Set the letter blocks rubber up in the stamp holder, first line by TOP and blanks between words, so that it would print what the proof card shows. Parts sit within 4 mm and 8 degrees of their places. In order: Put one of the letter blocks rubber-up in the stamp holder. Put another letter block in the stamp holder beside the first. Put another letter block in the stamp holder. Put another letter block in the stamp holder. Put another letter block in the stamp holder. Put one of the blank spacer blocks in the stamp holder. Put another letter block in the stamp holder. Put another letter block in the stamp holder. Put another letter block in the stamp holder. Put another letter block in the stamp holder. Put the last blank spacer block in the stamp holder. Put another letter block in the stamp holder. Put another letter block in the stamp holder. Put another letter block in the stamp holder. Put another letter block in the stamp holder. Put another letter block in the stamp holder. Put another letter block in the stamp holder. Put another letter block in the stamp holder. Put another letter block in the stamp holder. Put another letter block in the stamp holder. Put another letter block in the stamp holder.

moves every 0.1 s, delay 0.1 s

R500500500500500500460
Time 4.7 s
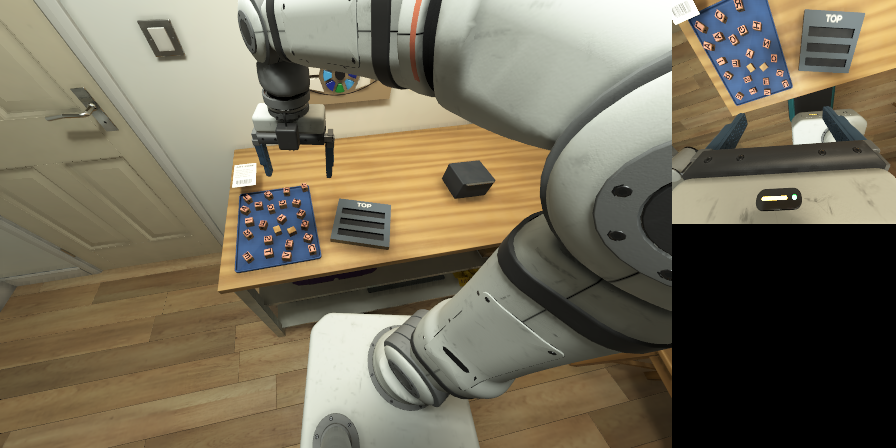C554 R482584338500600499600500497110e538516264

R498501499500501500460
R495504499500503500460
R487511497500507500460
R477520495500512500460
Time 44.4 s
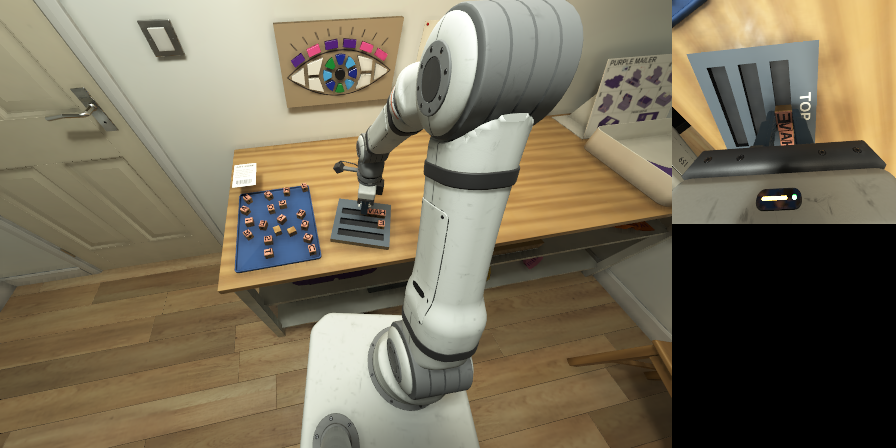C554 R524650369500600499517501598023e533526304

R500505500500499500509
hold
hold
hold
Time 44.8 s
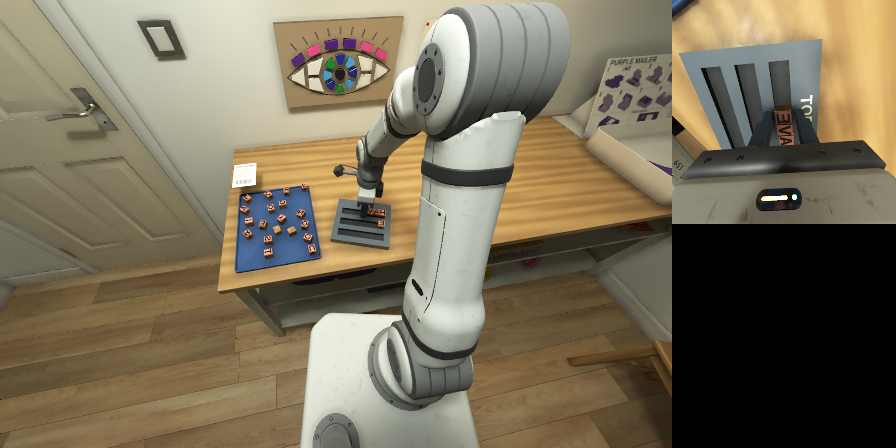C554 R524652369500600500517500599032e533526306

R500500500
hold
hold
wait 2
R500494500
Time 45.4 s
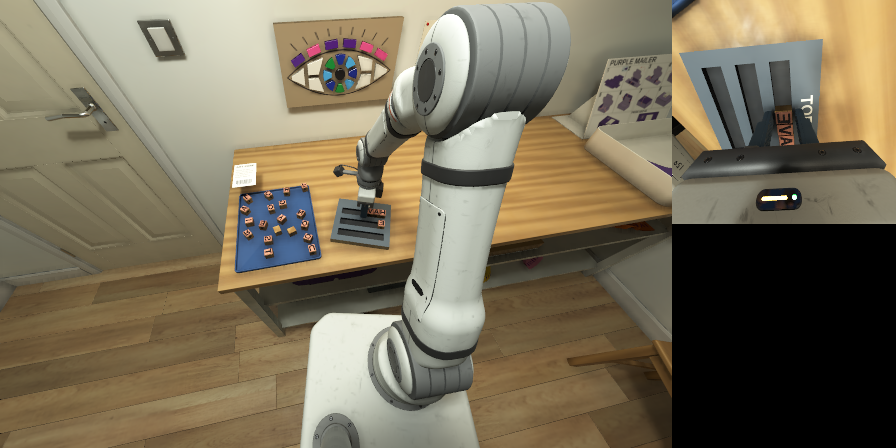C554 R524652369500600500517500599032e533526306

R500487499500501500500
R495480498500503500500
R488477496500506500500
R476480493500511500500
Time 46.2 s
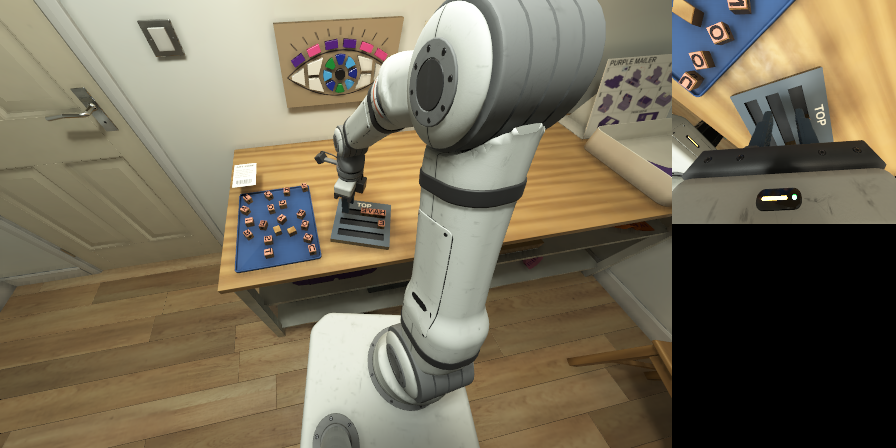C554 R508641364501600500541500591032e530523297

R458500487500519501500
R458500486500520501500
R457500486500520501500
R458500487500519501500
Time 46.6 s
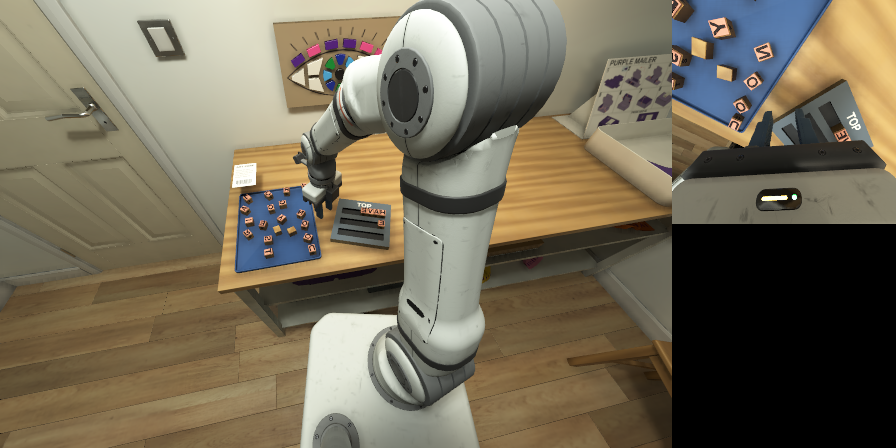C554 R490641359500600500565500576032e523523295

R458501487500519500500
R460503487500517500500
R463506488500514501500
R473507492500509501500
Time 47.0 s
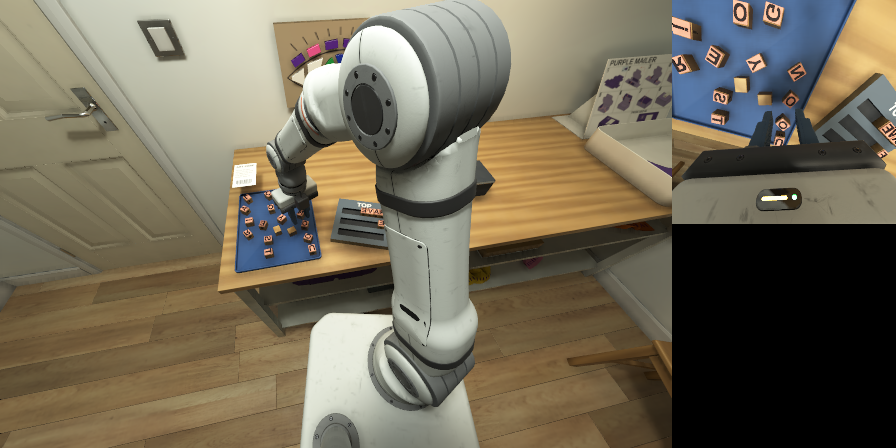C554 R473642353501600500582499557032e516524295

R482509495500504501500
R491507498500502501500
R497505499
R500503500500500500500
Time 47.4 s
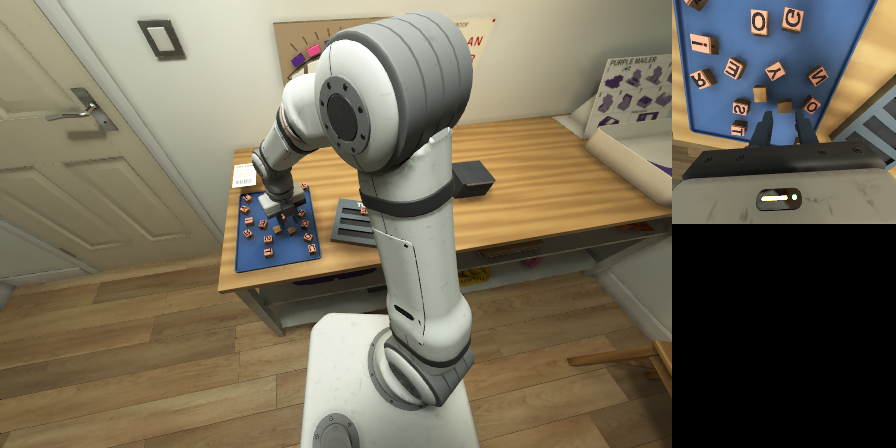C554 R466645351500600500586500551032e511526296

hold
hold
hold
R501505499
R502511499
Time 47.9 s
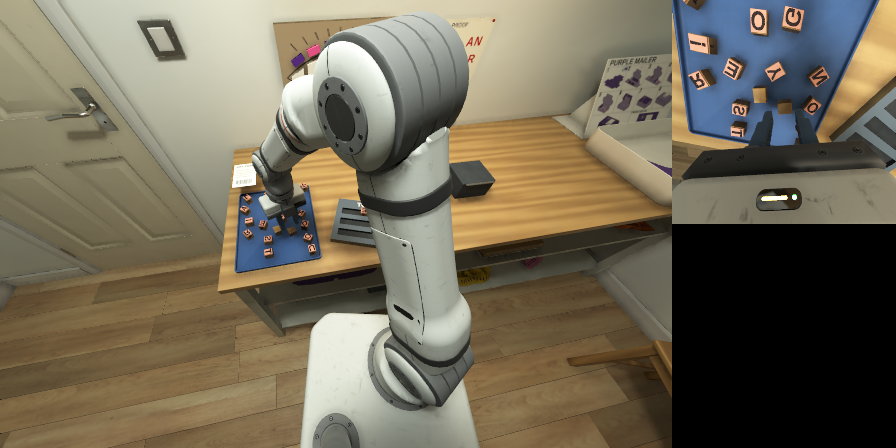C554 R466646351500600500586500551032e511527297

R502514499
R501514500
R500513500
R500510500
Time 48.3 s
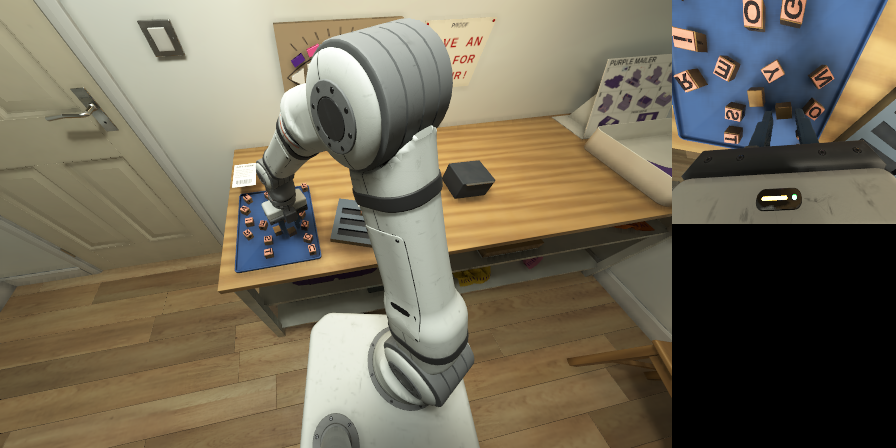C554 R466652351500600500586500551032e509528299

R500505500
hold
hold
R500500500500500500468
hold
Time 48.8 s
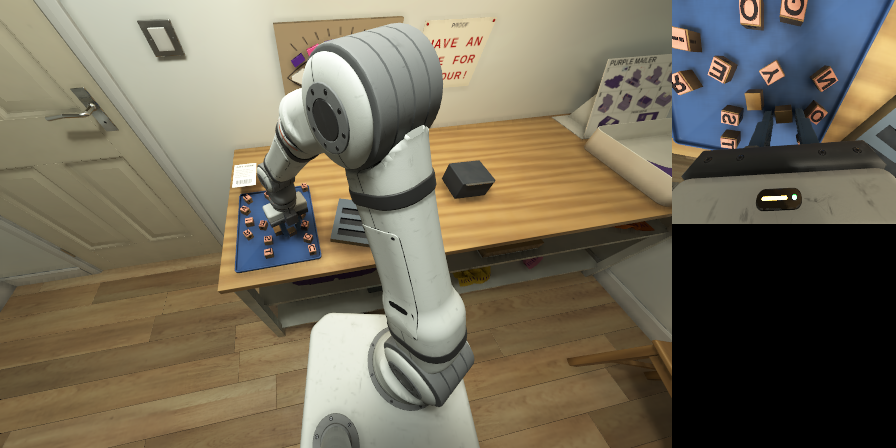C554 R466654351500600500586500551032e508529300

hold
hold
hold
hold
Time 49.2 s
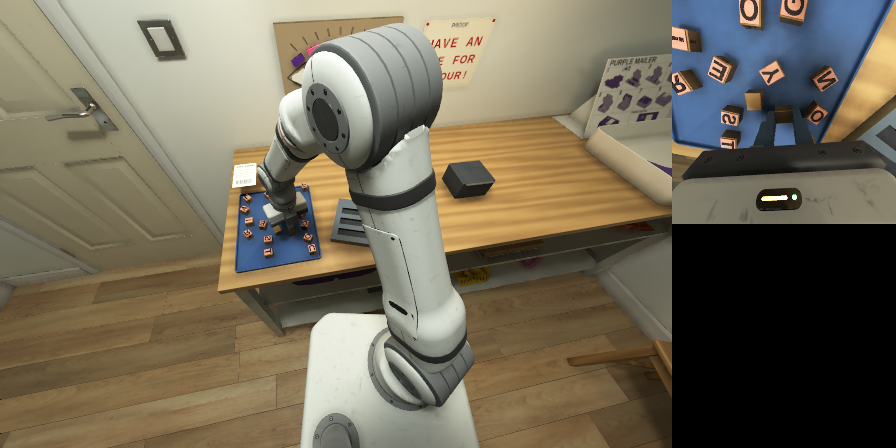C554 R466654351500600500586500551023e508529300

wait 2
R500492500
R501484500
R503475501500498500500
R508471503500496500500
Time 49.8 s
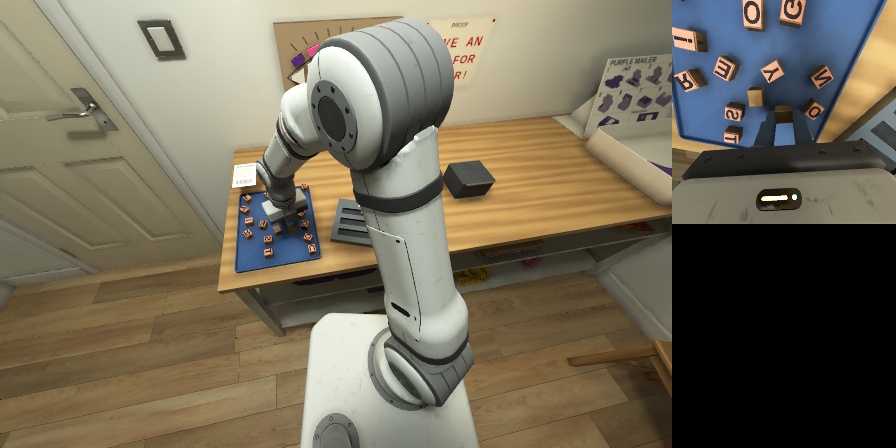C554 R467649351500600500586500551023e509528299

R521475507500490500500
R534483512500483500500
R543491516500478500500
R546497517500476499500
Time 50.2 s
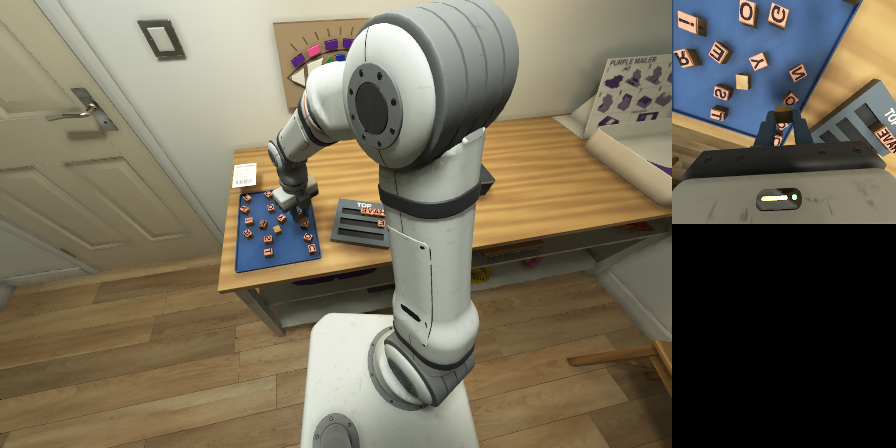C554 R477640355499600500575500566023e517524294

R547500517500476499500
R547500518500476499500
R547500518500476499500
R547501517500476499500
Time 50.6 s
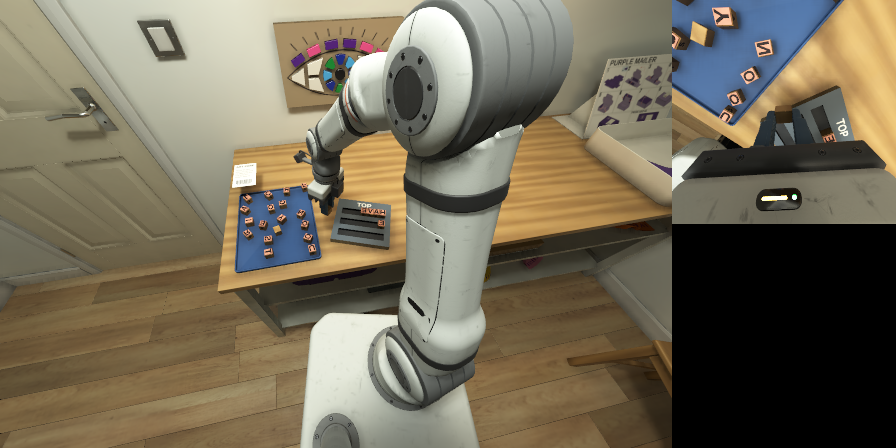C554 R497640362500600500547501588023e525523295

R545503516500479499500
R541505515501482500500
R531508512501488500500
R520509507500494499500
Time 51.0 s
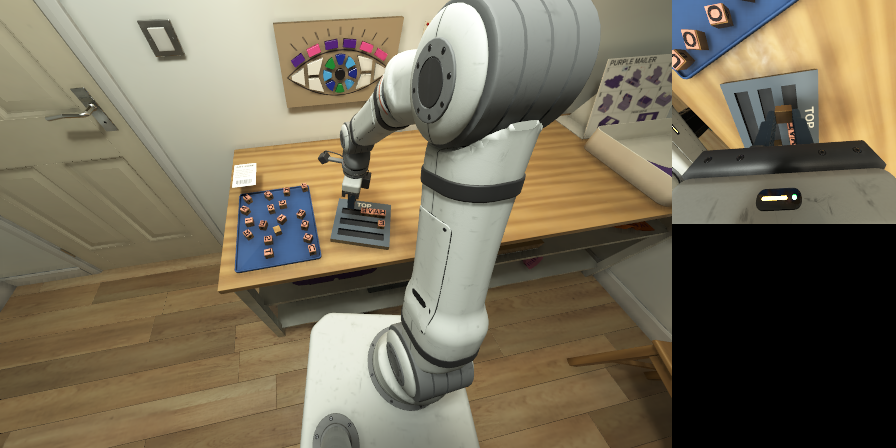C554 R515642369499600500520500598023e531523298

R509508504
R503505501
R501502500
hold
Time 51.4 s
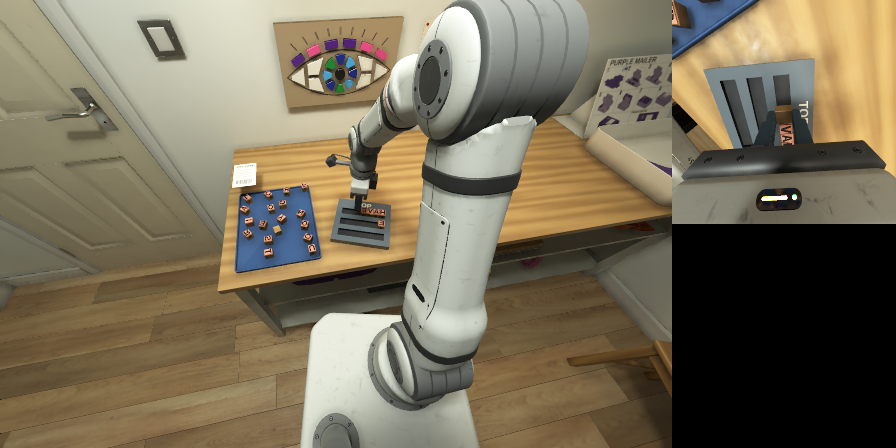C554 R519644370500600500517500599023e532524302

hold
R500507500
R500514500500499500500
R500515500
R500512499
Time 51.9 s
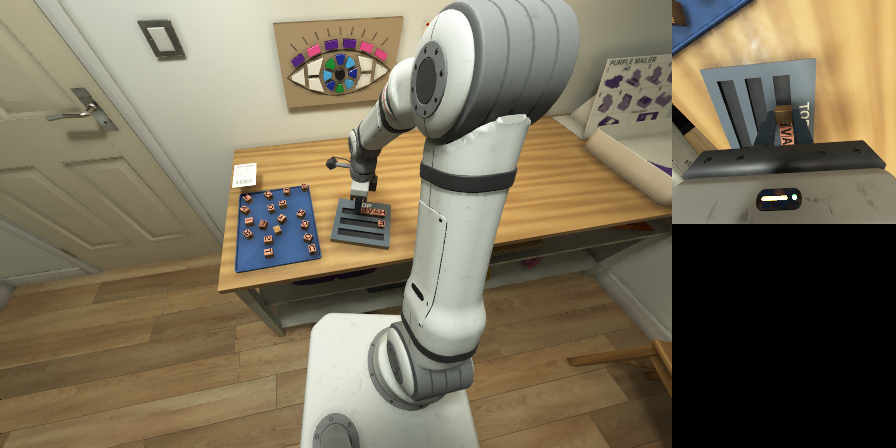C554 R519647370500600500517500599023e532525304

R501510499
R501509500500500500510
R500506500500500500509
hold
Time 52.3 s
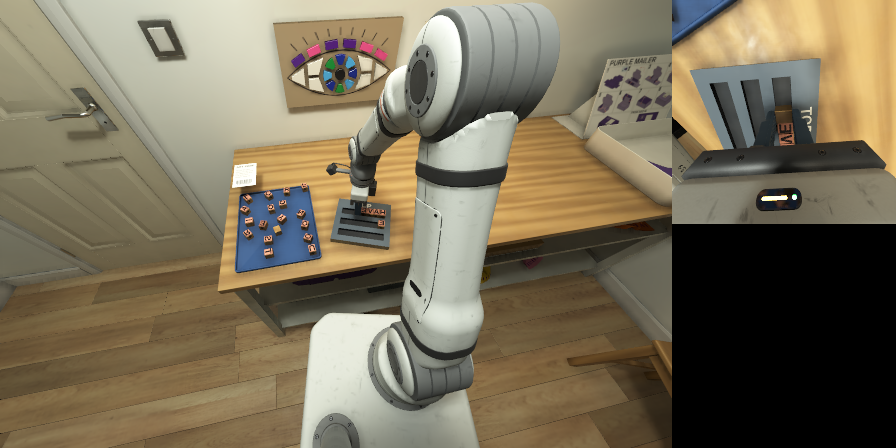C554 R519652370500600500516500599023e531527306

hold
hold
hold
R500493500
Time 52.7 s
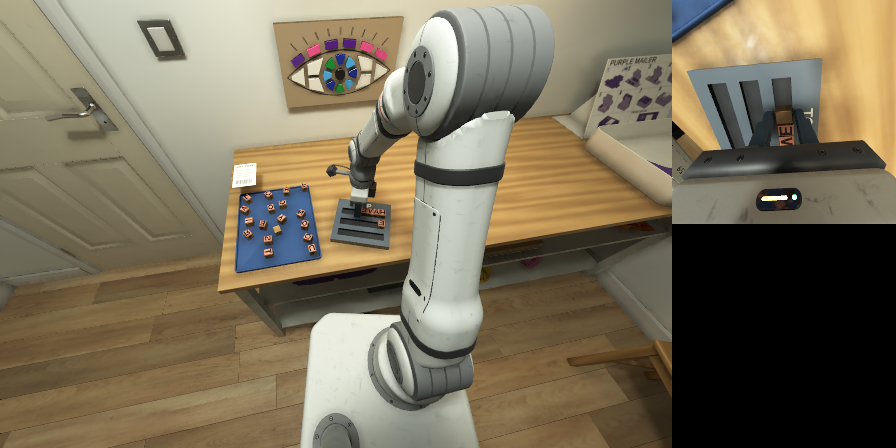C554 R519653370500600500516500599032e531527307

R500487500
R495480500500498500500
R487477500500495500500
R473479500500490500500
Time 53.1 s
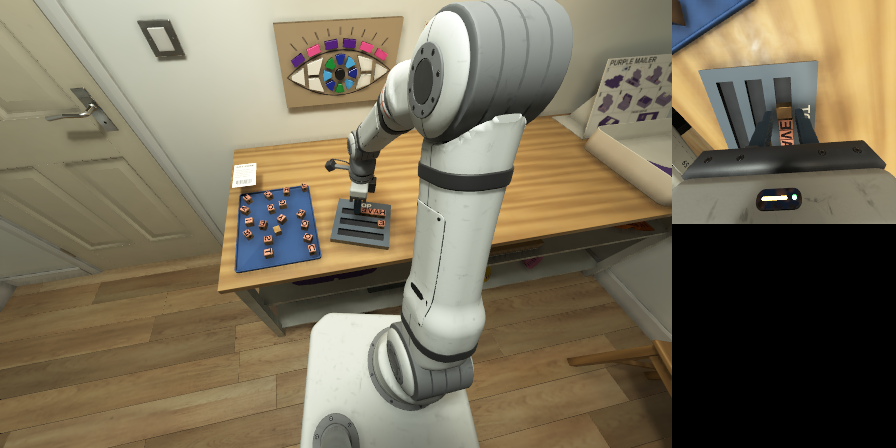C554 R517646370500600500514500599032e531525304

R461486500500485500500
R455493501500482500500
R454498501499481500500
R453500500499481500500
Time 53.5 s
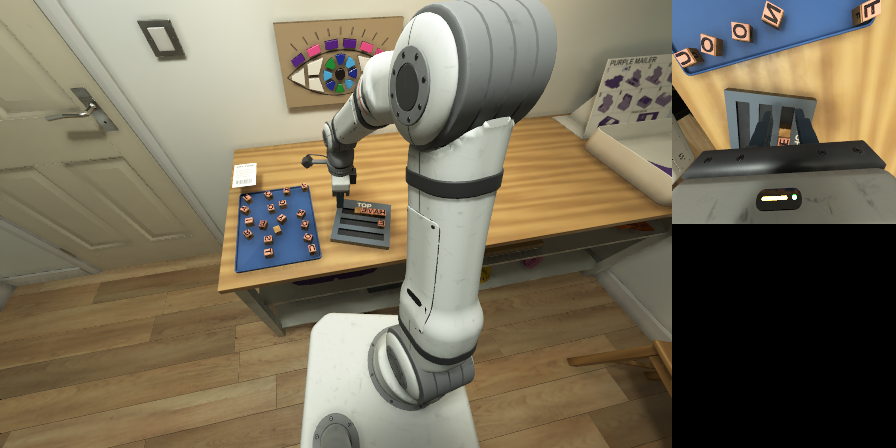C554 R501641370501600500492500600032e527525301

R453500501500482501500
R453500501500482501500
R453500501500482501500
R453500500500481500500
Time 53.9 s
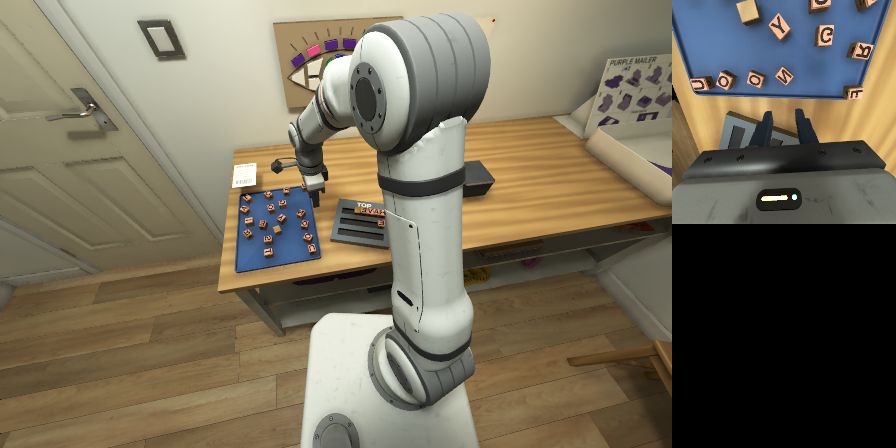C554 R481641371500600500466501594032e518528304

R453499500500481500500
R453500500500482501500
R453500501500482501500
R454500501500481500500
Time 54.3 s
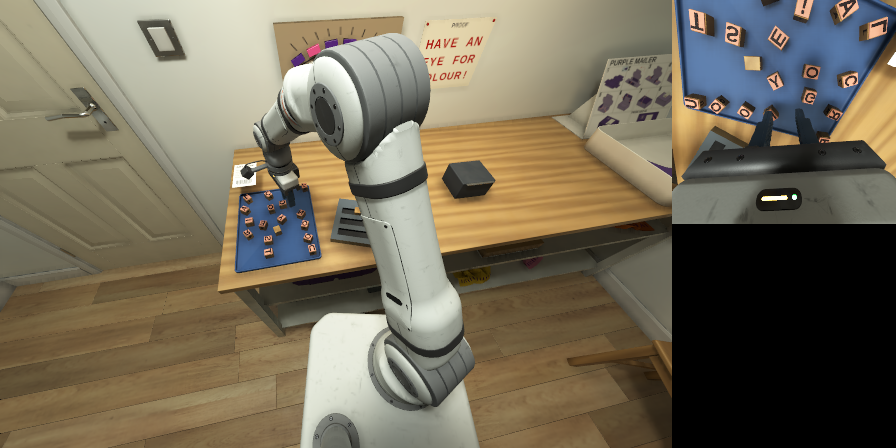C554 R461641371500600500442500581032e508532307

R453500501500481500500
R453500501500482501500
R454501500500483501500
R456503500500484501500
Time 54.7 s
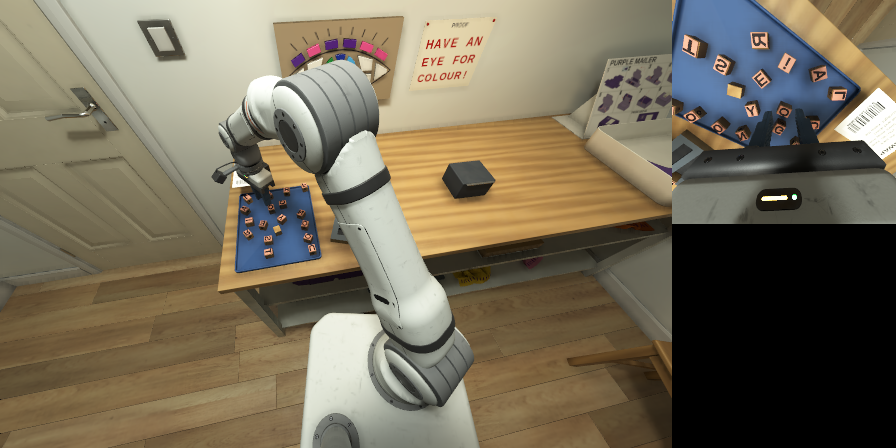C554 R441641371500600500422501562032e498539310

R460506500500487500500
R470507501500492500500
R480508500500495501500
R490507500
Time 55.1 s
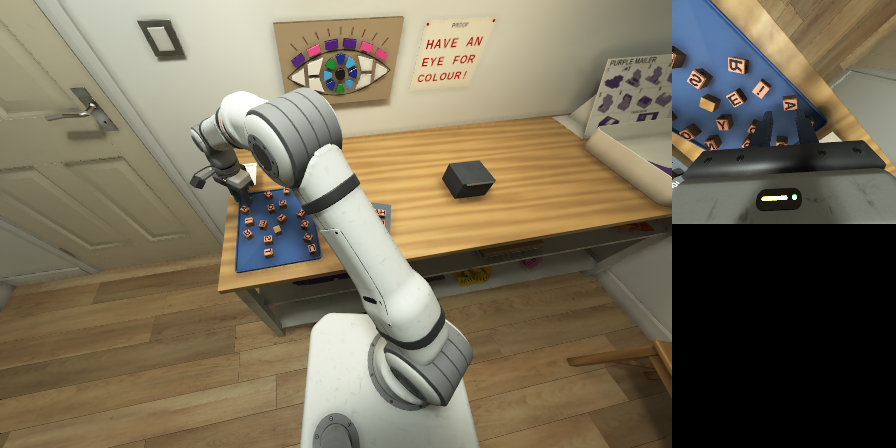C554 R427644371501600500413501549032e488547313

R496505500
hold
hold
hold
R501505502
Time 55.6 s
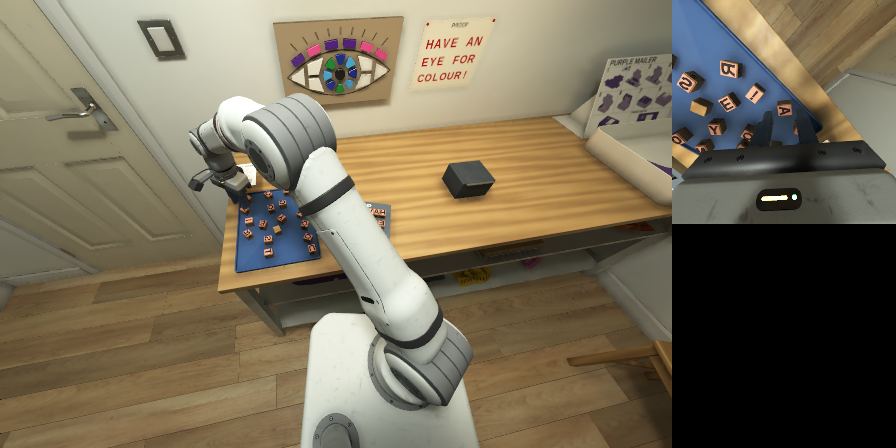C554 R425646371500600500412500547032e486548313

R501510504
R501514503
R500514501501499500500
R500512500
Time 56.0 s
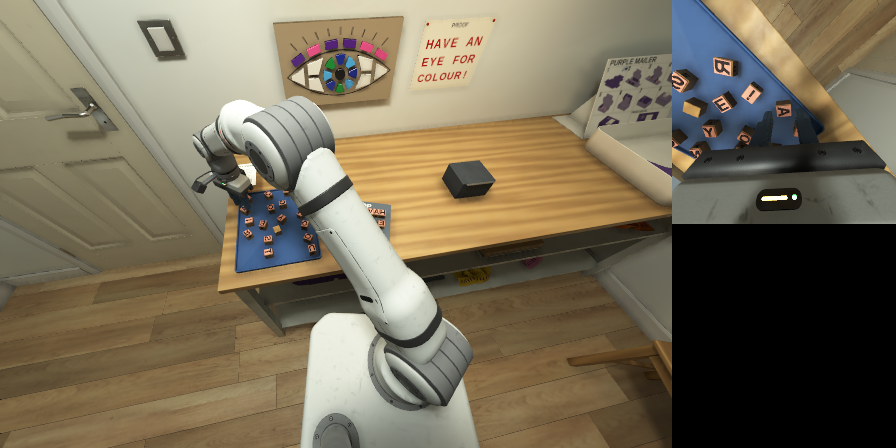C554 R425649372500600499412500548032e486550315

R500510500500500500500
hold
R500502500
hold
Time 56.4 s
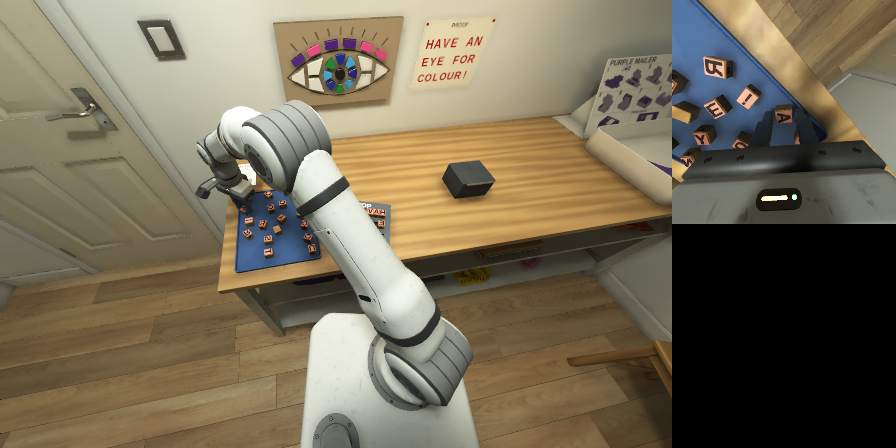C554 R425654373500600500412500547032e485552315

R500500499500500500468
hold
R500499500
hold
hold
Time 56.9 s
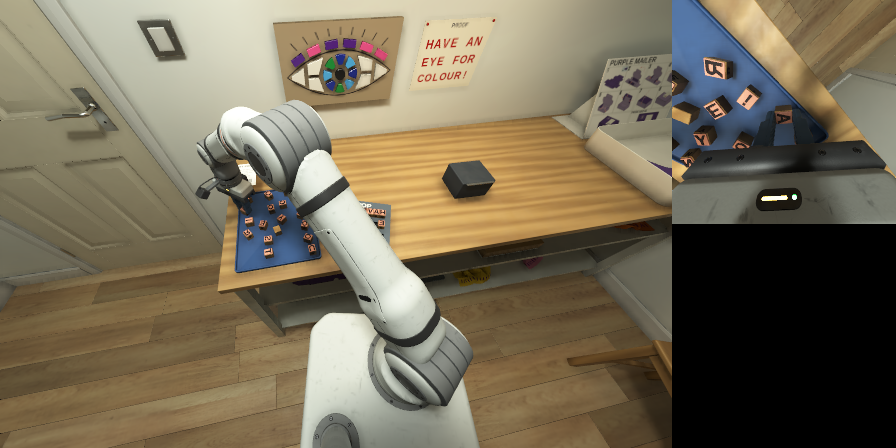C554 R425654372500600500412500547023e485552315

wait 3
R500493500
R501484500
R504475500500501500500
R510471499500504500500
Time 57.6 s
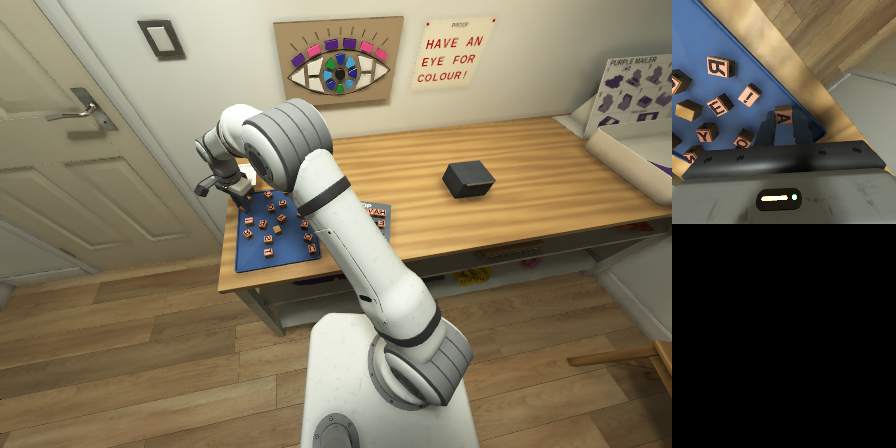C554 R425651373500600500412500547023e485550315

R525475499500511500500
R541482499500518500500
R553491500500522500500
R557496499500524499500
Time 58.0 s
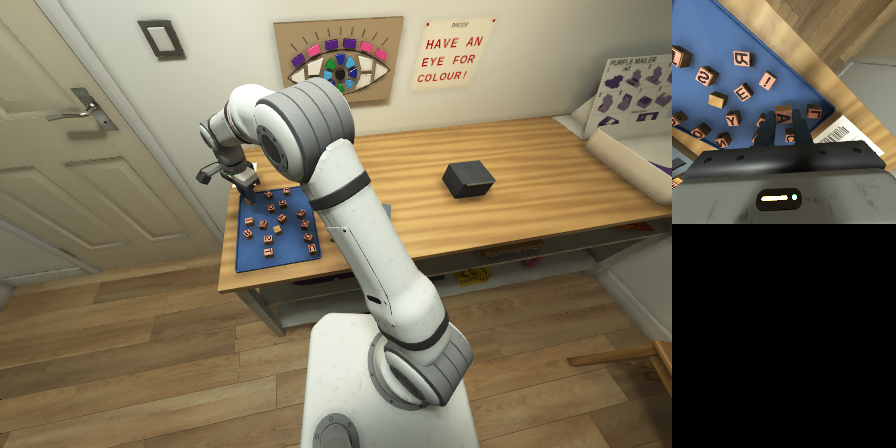C554 R435641372499600500420499560023e493542311

R558500499499525499500
R558500499500525500500
R558500499500525500500
R558499498500525499500
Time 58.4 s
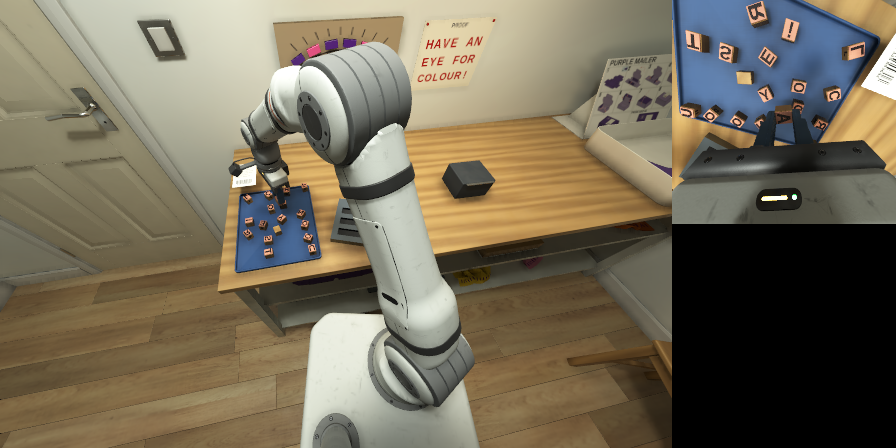C554 R459640372499600500446500584023e507533307

R558500499500525499500
R558500499500525499500
R559500499500524500500
R558500499500524500500
